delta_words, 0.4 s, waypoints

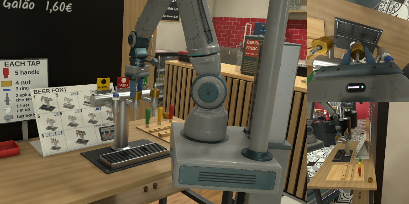R -54 294 1298, 0 100 -1, -54 0 -84, 40. Base. Camera 581, 1 24 97, 100 -6 0

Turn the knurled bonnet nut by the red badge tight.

R left 1 away 1 cw 9 close 11 B500500500
